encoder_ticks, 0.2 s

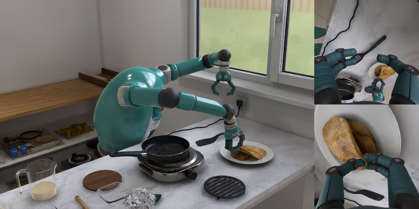R joints 120 59 -104 82 -68 51 -14, 632 -147 833, 18 26 -95, -54 -78 -32, 0, tips 0 -9 130, 12 2 131, -12 3 132. L joints 108 73 -54 107 -75 103 68, 478 198 1001, 1 -7 -100, 100 10 0, 42, tips 0 30 129, 12 -29 131, -12 -29 130. Torso joints 389. Base. Camera 933 -1848 1662, -37 87 -32, 92 38 -3
3418,2718,859,2981,1275,2628,1888,0,0,-9,130,12,2,131,-12,3,132,3275,2874,1436,3265,1196,3218,2825,42,0,30,129,12,-29,131,-12,-29,130,389,0,0,2048

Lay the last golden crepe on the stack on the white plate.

3432,2722,831,2991,1281,2624,1888,0,0,-3,126,12,-3,128,-12,-3,128,3277,2874,1437,3265,1197,3219,2826,42,0,30,129,12,-29,131,-12,-29,130,388,0,0,2048
